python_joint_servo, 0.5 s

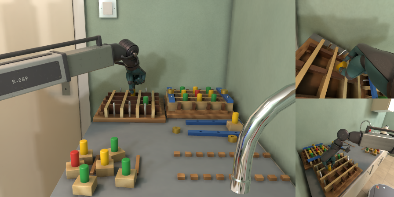R joints -27 97 166 21 -66 -37, 663 400 1003, 0 0 -100, 50 87 1, 1, tips 15 31 122, 16 63 122, 7 33 70, -8 29 64, -17 31 56. Torso joints 629. Base. Camera 395 -814 1338, 26 92 -29, 96 -27 1
arm.servo_j([-0.474, 1.685, 0.166, 0.374, -1.144, -0.639])
arm.gripper.move(0.001)
arm.move_thumb(0.015, 0.031, 0.122)
arm.move_index(0.016, 0.063, 0.122)
arm.move_middle(0.007, 0.033, 0.070)
arm.move_ring(-0.008, 0.029, 0.064)
arm.move_little(-0.017, 0.031, 0.056)
torso.move(0.629)
base.move(0.000, 0.000, 0.000)

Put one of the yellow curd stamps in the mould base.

arm.servo_j([-0.474, 1.689, 0.166, 0.374, -1.147, -0.638])
arm.gripper.move(0.003)
arm.move_thumb(0.015, 0.030, 0.122)
arm.move_ring(-0.008, 0.029, 0.063)
arm.move_little(-0.017, 0.031, 0.057)
